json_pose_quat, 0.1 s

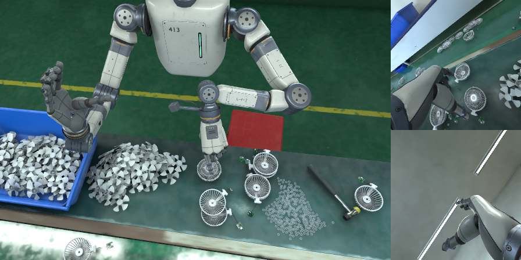R 439 -156 540, -13 76 64, -1 -64 76, 96, tips 15 -13 123, 21 106 124, 3 106 125, -13 107 122, -28 105 102. L 396 107 167, -1 -1 -100, -96 -27 1, 72, tips 15 12 123, 15 -105 123, 6 -44 74, -10 -40 66, -21 -39 60. Camera 797 164 1006, -50 -12 -86, -14 99 -5
{"right": {"position": [0.439, -0.156, 0.540], "rotation": [0.023, 0.061, -0.421, -0.905], "gripper": 0.096, "thumb": [0.015, -0.013, 0.123], "index": [0.021, 0.106, 0.124], "middle": [0.003, 0.106, 0.125], "ring": [-0.013, 0.107, 0.122], "little": [-0.028, 0.105, 0.102]}, "left": {"position": [0.396, 0.107, 0.167], "rotation": [0.007, 0.796, -0.605, -0.001], "gripper": 0.072, "thumb": [0.015, 0.012, 0.123], "index": [0.015, -0.105, 0.123], "middle": [0.006, -0.044, 0.074], "ring": [-0.010, -0.040, 0.066], "little": [-0.021, -0.039, 0.060]}}

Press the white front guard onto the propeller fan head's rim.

{"right": {"position": [0.439, -0.155, 0.540], "index": [0.021, 0.107, 0.124], "middle": [0.004, 0.106, 0.126], "ring": [-0.012, 0.106, 0.122]}, "left": {"position": [0.393, 0.107, 0.147], "index": [0.015, -0.106, 0.124]}}
